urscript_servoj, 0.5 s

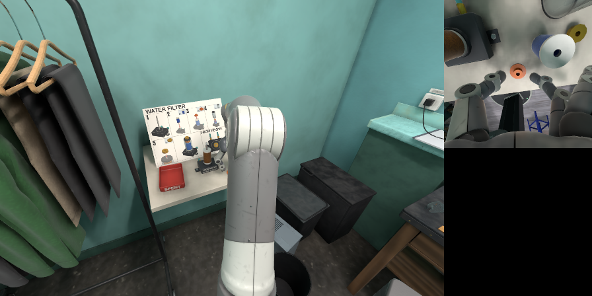R joints 49 25 10 88 -27 79 60, 500 -380 40, 1 0 -100, -50 -86 -1, 49, tips 0 -37 176, 30 125 157, 0 35 178, -30 125 157. Torso joints 562. Base. Head -41 33. Camera 8 99 601, 63 -54 -55, -65 -76 0
servoj([0.8474, 0.4427, 0.1754, 1.5277, -0.4628, 1.3770, 1.0466])
rq_move(174)
set_thumb([0.000, -0.037, 0.176])
set_index([0.030, 0.125, 0.157])
set_middle([0.000, 0.035, 0.178])
set_ring([-0.030, 0.125, 0.157])
set_torso([0.562])
set_base([0.000, 0.000, 0.0000])
set_head([-0.7092, 0.5846])

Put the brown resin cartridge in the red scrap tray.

servoj([0.9549, 0.2719, 0.2388, 1.6057, -0.2545, 1.2458, 0.7963])
rq_move(164)
set_thumb([0.000, -0.041, 0.176])
set_middle([0.000, 0.038, 0.178])
set_base([0.000, 0.000, -0.0004])
set_head([-0.7068, 0.5845])
